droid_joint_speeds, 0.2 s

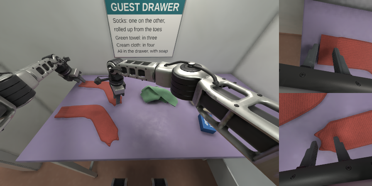R joints 85 -14 -98 44 -83 74 -60, 497 133 848, -1 15 -99, 89 46 6, 38. L joints 78 31 -76 19 -87 60 -23, 676 420 851, 44 -12 -89, -11 -99 7, 34. Torso joints 368. Base. Head 0 43. Camera 123 0 1247, 73 0 -68, 0 -100 0

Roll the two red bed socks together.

[-0.02, -0.03, -0.01, -0.07, 0.00, -0.01, -0.04, 0.65, -0.09, 0.21, 0.00, 0.39, -0.01, -0.17, 0.15, 0.69, 0.000, 0.000, 0.000, 0.00, 0.00, 0.00]
